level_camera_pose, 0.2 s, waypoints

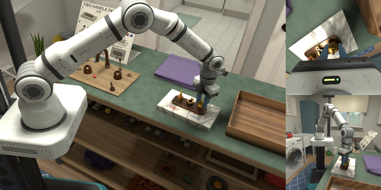R 303 679 828, 1 100 0, 52 0 -85, 32. Base. Camera 753, 3 61 79, 100 -6 0
R576670457501600500552500415032 B500500500

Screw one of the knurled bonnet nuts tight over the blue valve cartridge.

R575670457500600501506501400000
